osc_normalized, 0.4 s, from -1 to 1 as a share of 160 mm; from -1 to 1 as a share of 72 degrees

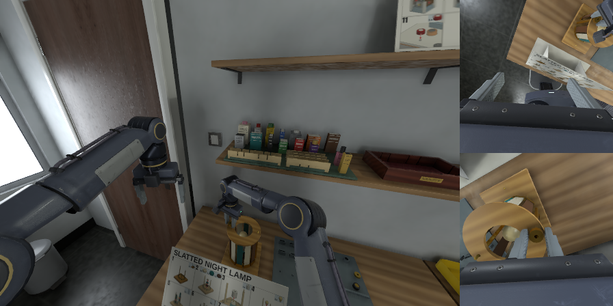R 596 -34 982, 0 0 -100, 64 77 0, 28. L 457 186 1260, 0 0 -100, 0 -100 0, 110. Base. Camera 66 -4 1592, 91 -5 -41, -5 -100 0

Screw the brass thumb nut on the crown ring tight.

[-0.002, -0.002, -0.001, -0.002, -0.001, 0.106, 0.74, 0.000, 0.000, 0.000, 0.000, 0.000, 0.000, -1.00, 0.000, 0.000, 0.000]
